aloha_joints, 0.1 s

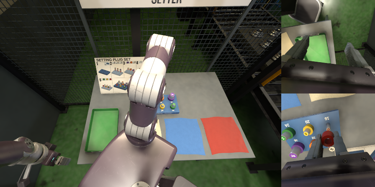R joints 76 19 54 98 1 8 -21, 133 -468 137, 0 0 -100, 83 56 0, 30. L joints -19 14 21 125 0 20 -55, 331 96 262, 1 0 -100, 96 27 1, 94. Torso joints 890. Base. Head -57 57. Camera -21 -61 902, 29 -45 -84, -84 -54 0
[-0.329, 0.245, 0.365, 2.181, -0.008, 0.342, -0.967, 1.00, 1.319, 0.338, 0.948, 1.718, 0.014, 0.133, -0.362, 0.32, 0.890, 0.000, 0.000, 0.000, -1.001, 1.000]

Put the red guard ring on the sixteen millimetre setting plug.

[-0.330, 0.245, 0.365, 2.180, -0.008, 0.342, -0.965, 1.00, 1.317, 0.349, 0.950, 1.710, 0.017, 0.128, -0.363, 0.00, 0.890, 0.000, 0.000, 0.000, -1.000, 1.000]
